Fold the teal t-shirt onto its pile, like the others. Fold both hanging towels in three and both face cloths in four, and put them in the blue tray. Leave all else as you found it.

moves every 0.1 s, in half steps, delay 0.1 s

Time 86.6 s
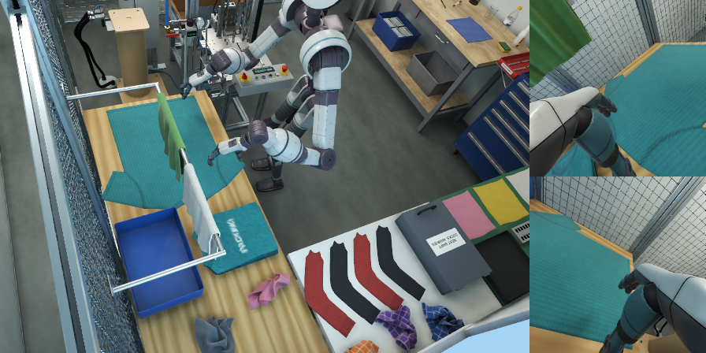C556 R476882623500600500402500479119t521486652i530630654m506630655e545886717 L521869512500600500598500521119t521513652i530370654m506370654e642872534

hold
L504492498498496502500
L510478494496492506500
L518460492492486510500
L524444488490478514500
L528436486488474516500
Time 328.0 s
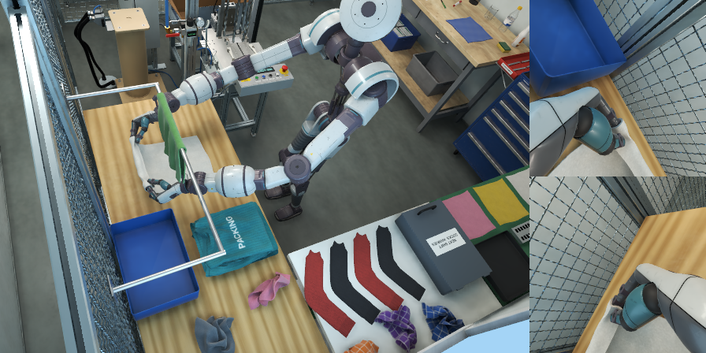C556 R410891543485527405417549527000t522546654i531564655m507561654e535845649 L435891482422527556539450577000t521455654i530435655m505438654e596830482

hold
hold
hold
R502500502 L504502500
R502502502500500498500
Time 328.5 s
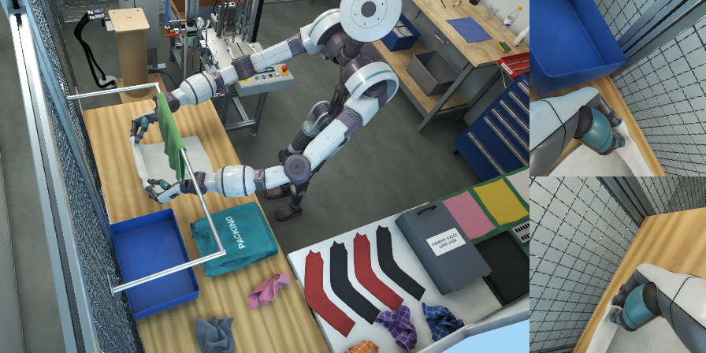C556 R410891543484527405418549528000t522546654i531564655m507561654e535845649 L435891482422527556538450578000t521455654i530435655m505438654e596830482

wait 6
L500500500
hold
hold
hold
hold
hold
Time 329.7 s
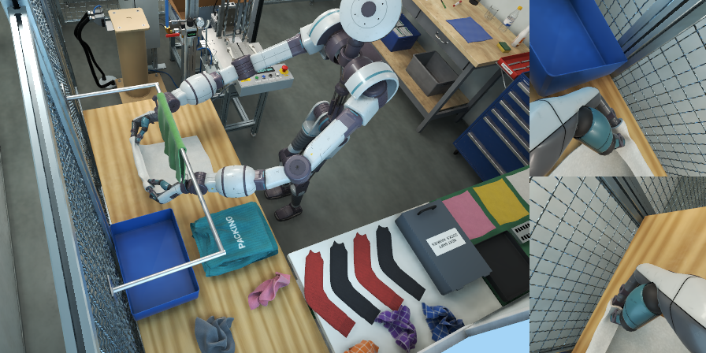C556 R410892543485527405418550528000t522546654i531564655m507561654e535845649 L435892482422527556538450578000t521455654i530435655m505438654e597830482

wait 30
R494506500502500498500 L494506500500500498500
R488514498502500496500 L488514498502500496500
R484524496502500492500 L484524496504498490500
R484534496506500486500 L484530496504498486500
R494526500508500482500 L492524504506500482500e470484522
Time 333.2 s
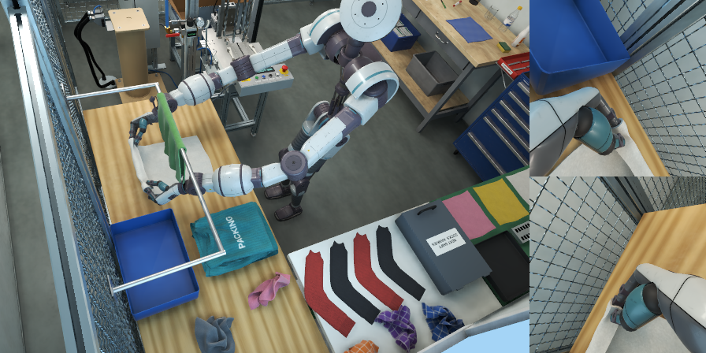C556 R408896542486530405420553528000t522546654i531564655m507561654e534843645 L433895482423529556536446577000t521455654i530435655m505438654e593828485

R506512504508500482500 L506514508506500480500
R522506512508500482500 L520502512506500480500
R534500516508500482500 L534504518506500480500
R540502518508500484500 L540502518506500482500
R540502518508500486500e501506548 L540502518506500484500
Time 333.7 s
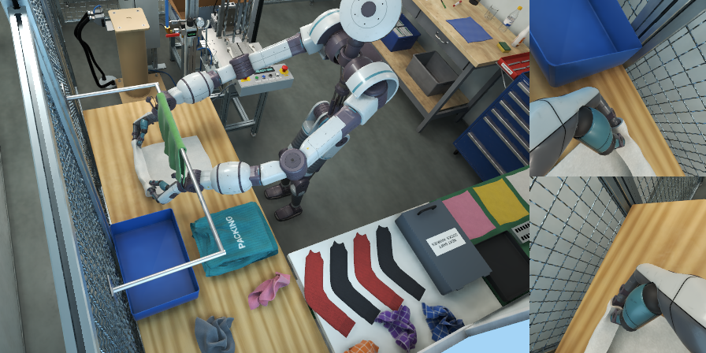C556 R412899545491538408430563533000t522546654i531563655m507561654e532840645 L437899486428538558526437573000t521455654i530436655m505438654e591824484

R540504518506498484500 L538500518506500486500
R538502518506498484500 L536500520506502486500
R540506518506498484500 L538504518506502484500
R540508516506498484500 L538506520508502484500e514488476
R538508518506498484500 L538506516508502484500
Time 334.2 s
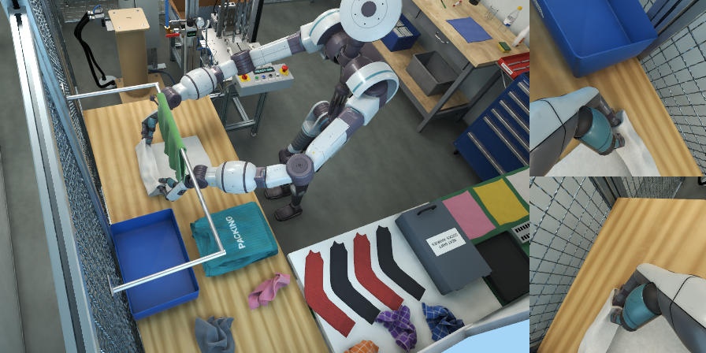C556 R423900550496544410439570537000t521546654i531563655m507561654e533843656 L448900491433544560516430570000t520455654i530436655m505438654e597822476

R536508516506498486500 L538508518506502484500
R536510516506498486500 L538512518506500484500
R536510518506498486500 L536510516506500486500
R538512516504498486500 L536512516506502486500
R536512514504498486500 L536512516506502488500
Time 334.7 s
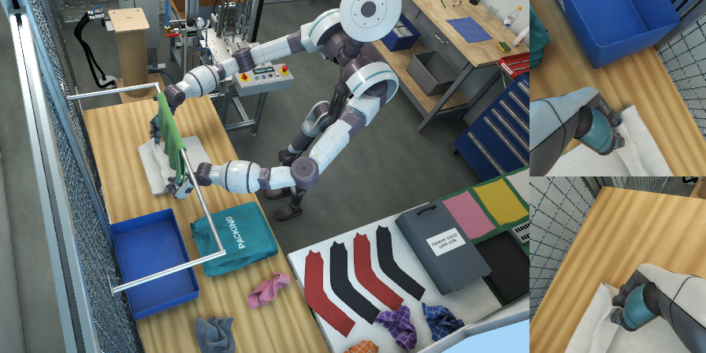C556 R433903555502549413448575541000t521546654i531563655m507561655e535844663 L458903495439549563507425565000t520455654i530436655m505438654e601820471

R528510512504498488500 L530512514504502490500
R520508510504500492500i497476489 L520508510504500492500e504492494
R512506506 L510504506
R504502502
L502502498500502498500
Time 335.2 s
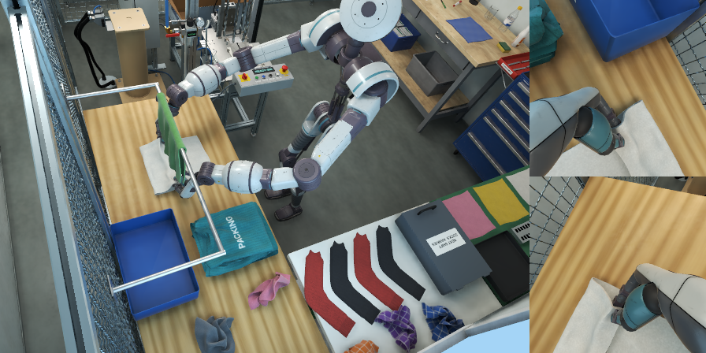C556 R439905557506551414453577543000t520545654i530563655m506561654e536845667 L464905498443551565502422563000t520455654i530436655m505438654e603819468

hold
R500500498500498500500 L498498500
R500500500
hold
hold
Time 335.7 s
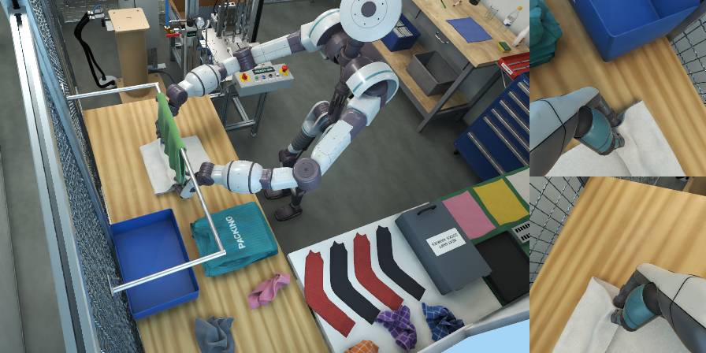C556 R439905557507551414453577543000t520545654i530563655m506561655e536845666 L464905498444551565502422563000t520455654i530436655m505438654e603819469

hold
hold
hold
hold
hold
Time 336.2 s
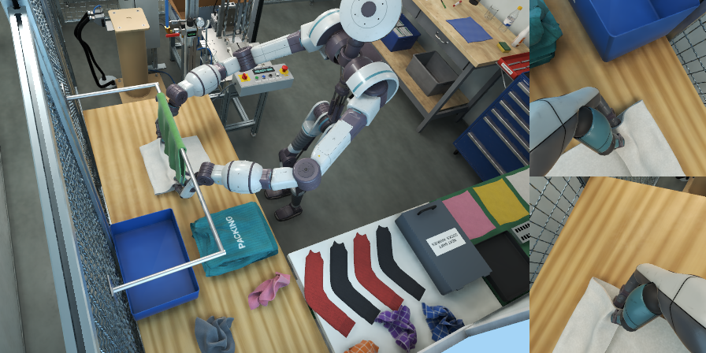C556 R439905557507551414453577543000t520545654i530563655m506561655e536845667 L463905498444551565502422563000t520455654i530436655m505438654e603819469

hold
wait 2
Rt505533486i498478490m500492494 Lt505467486i499523490m502508495
Rt503516494i499494497m499504498 Lt503484493i500507496m501496498
Rt501494499i499514500m500517501 Lt502505499i500487501m501486500
Rt501484500i499521501m500522501 Lt501515499i500479499m500482500
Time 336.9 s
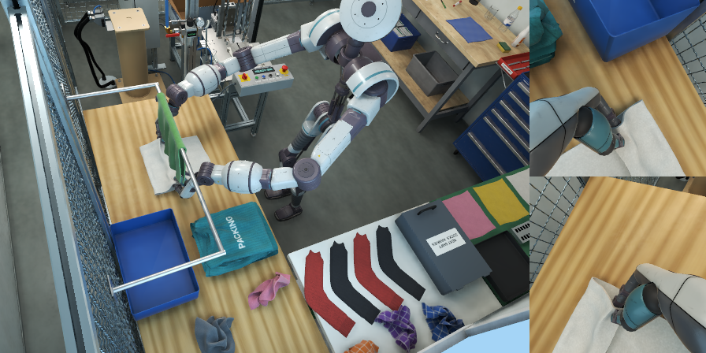C556 R439905557507551414453577543000t520546653i531564655m505562654e536845667 L463905498444551565502422563000t520455654i530436655m506436654e603819469

Rt502480500i499523499m501521500 Lt501518500i500477499m500482500
Rt500487501i500514499m500512500 Lt500513501i500486499m500488501
Rt500496500i500504499m500504500 Lt500504501i500496500
hold
Lt500499500
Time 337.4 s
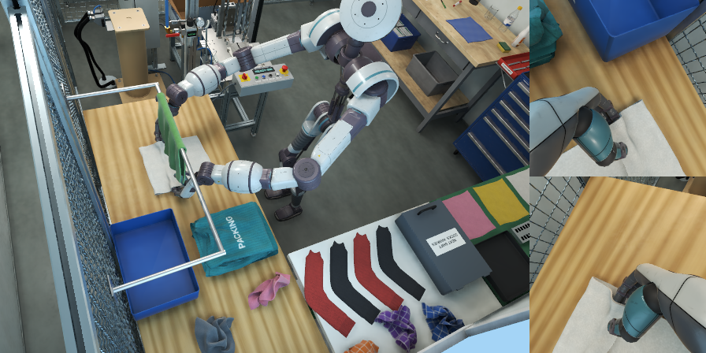C556 R439905557507551414453577543038t521529653i530587654m506587654e536845667 L463905498444551565502422563037t521471653i530413655m506416654e603819469

Lm500497501
R500500502 L504502496m500496501
R498498512e498494514 L510500488
R498498522 L514500482
R498496524 L516498480m500496500
R498498524 L516498482m500496500
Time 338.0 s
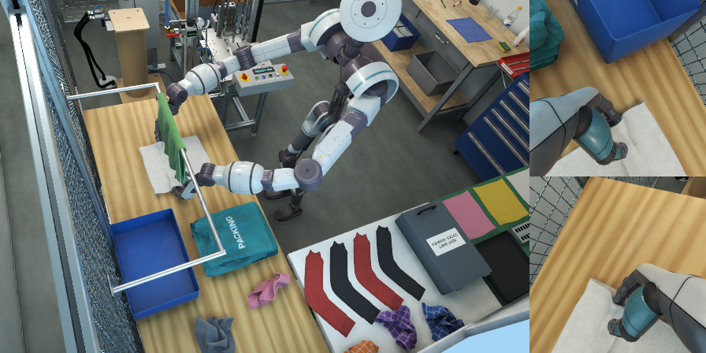C556 R439905560507551414453577543037t522529653i530586655m506586654e536844669 L465905496444551565502422563036t521470653i530414655m506415655e605819467

R496496522 L514498482
R496496522 L514498480
R498498524 L516500480
R498498520 L512500486m499500501
R500498510 L506500494
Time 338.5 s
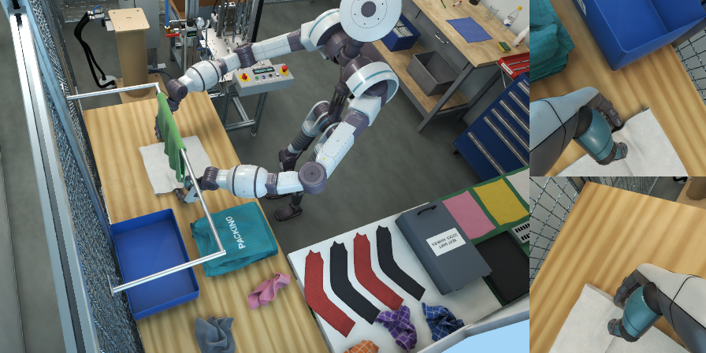C556 R438904566507551414453577543037t521529653i530586655m506586654e536844674 L469904491444551565502422563037t521470653i530414655m506412654e609818464

R500500502 L502500498
Lm500501500
hold
R502496500500498502500 L500496500498502502500m500501499
R504488500504494504500 L502486502494506502500
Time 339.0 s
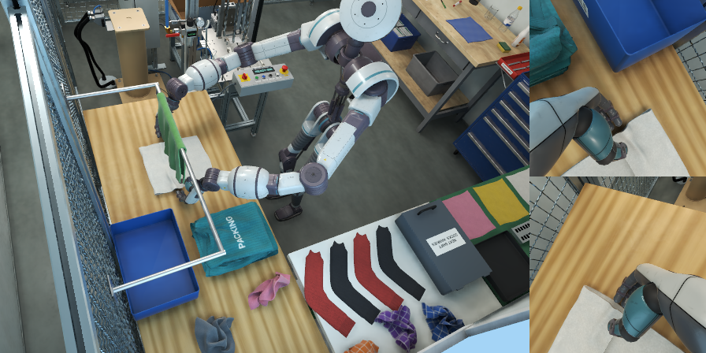C556 R438904567507551414453577543037t522529653i530586655m506586654e537844675 L470904490444551565502422563037t521470653i530414655m505412655e610818463

R506480502508488508500 L506476504488514502500
R508470502510480512500 L508466506484520502500
R512468506512476516500 L512464508480524502500e502466484
R516468504514474516500 L512462510478526502500
R520472504514474516500 L514466510478526502500
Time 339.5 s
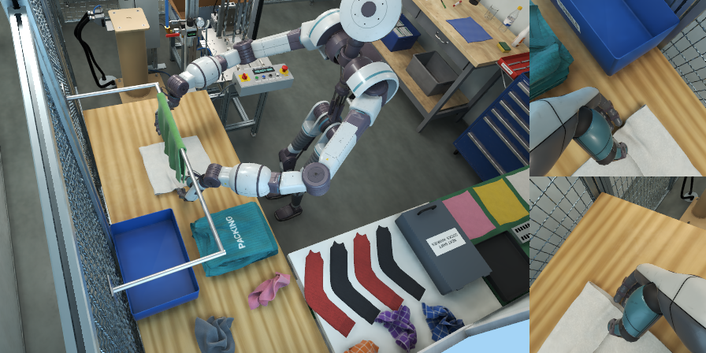C556 R440898568513558420441570541037t521529653i530586655m506586654e535841678 L472898492451558566512430571037t521470653i530414655m505413654e611813460

R520476504514474516500 L516474514480526500500
R522480502514474516500 L516480514480526500500
R522482500514474516500e494482520 L516482514480526502500
R522492502514476516500e494482520 L518490516480524502500
R522498502512476516500 L516496516478524502500
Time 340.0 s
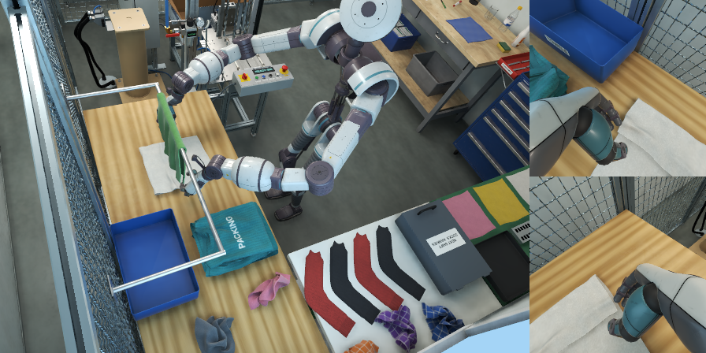C556 R446893569520571432422554533037t521529653i530586655m506586654e534837683 L477891495466570563531446578037t521470653i530414655m505413654e612806457

R524498500512474516500 L514496516478526502500
R524496502514474516500 L516498518480526502500
R526498500514476516500 L518500522480526502500e500482496
R528500498514476516500 L520500522480526502500
R530500500514474516500 L520498522478526502500
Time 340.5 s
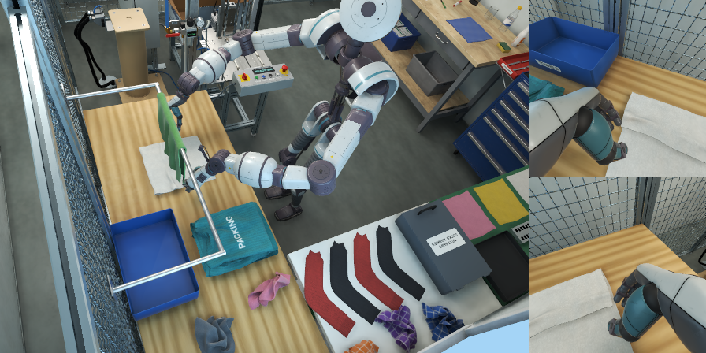C556 R452893570522581447409538519037t521529653i530586655m506586654e534834688 L482891499478581554550462578037t521470653i530414655m505413654e613803456

R530502500514474514500 L522502524478524502500
R530502500514474514500 L520500526480524502500
R530500498512474516500 L518500524480526502500
R530502500512476516500 L520502522480526502500
R530502500514476516500 L522504522480526502500e496486498
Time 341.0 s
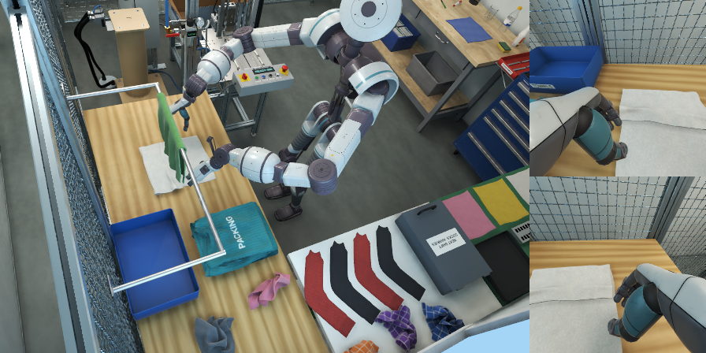C556 R460893571520591463402522500037t521529653i530586655m506586654e534833691 L487891505487590541568478570037t521470653i530414655m505413654e613800455

R528502500514474516500 L520502522480526502500
R530504500514474516500 L520504524478526502500
R532510500514476516500e500490512 L524508526478524502500
R532514500514476516500 L524512526480524502500
R530516500514474514500 L524516524480526502500
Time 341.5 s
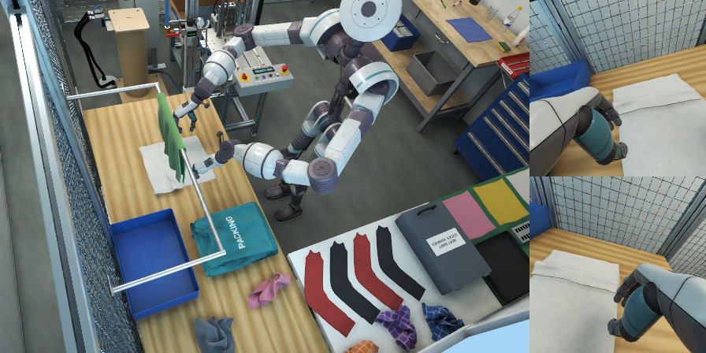C556 R468894572512597479402508480037t521529653i530586655m506586654e534831695 L494893510493597524583492555037t521470653i530414655m505413654e612798455

R532524500514474514500 L524524524480526500500
R530526500512476516500 L522526524478526502500
R528526500512476516500 L522528524478526502500e490502506
R524526502512476514500 L522528520482522502500e490500506
R518522500510482512500 L516520516486518502500e492502504
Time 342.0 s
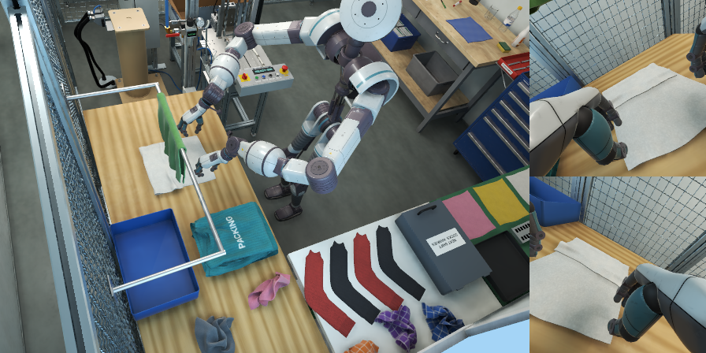C556 R475900572501600492409497458037t521529653i530586655m506586654e535831697 L500899516495600506594503534037t521470653i530414655m505413654e611798456

R512516500506488508500 L510514510490512500500
hold
hold
hold
hold
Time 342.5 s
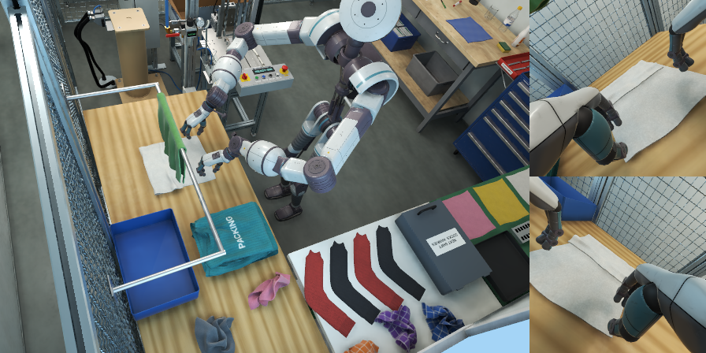C556 R478903572495600497414494449037t521529653i530586655m506586654e536832698 L502902518494600499597506525037t521470653i530414655m505413654e610799456

hold
hold
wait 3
R500498502
hold
hold
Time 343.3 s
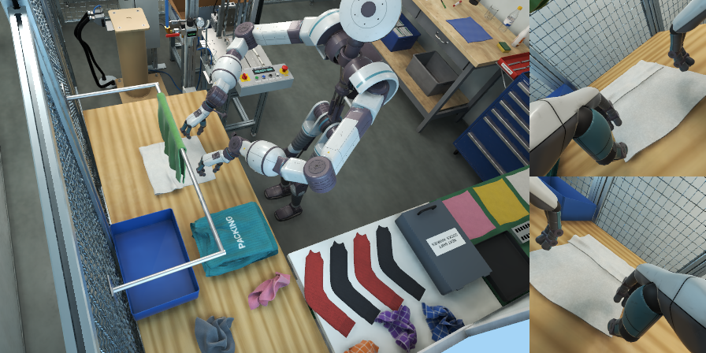C556 R478903573495600497414494450037t521529653i530586655m506586654e536832698 L502902518495600499597505526037t521470653i530414655m505413654e610799456

hold
R500504498 L500504500
R500514498 L500512500
R500522500 L500518500
R498524502 L498522500
R498520500 L498520502
